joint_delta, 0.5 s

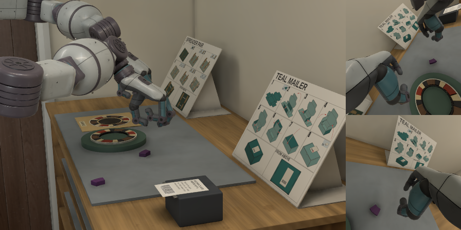R joints 80 36 -80 103 36 -91 89, 733 -105 1012, 1 0 -100, 91 -41 1, 14, tips 24 34 133, 26 82 136, 9 54 93. L joints 94 51 -95 108 60 -52 40, 699 138 1040, 0 1 -100, -89 46 0, 21, tips 24 -29 133, 25 -86 135, 9 -55 93. Torso joints 554. Base. Camera 610 -1756 1506, 11 96 -27, 99 -12 -2

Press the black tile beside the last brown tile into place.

done
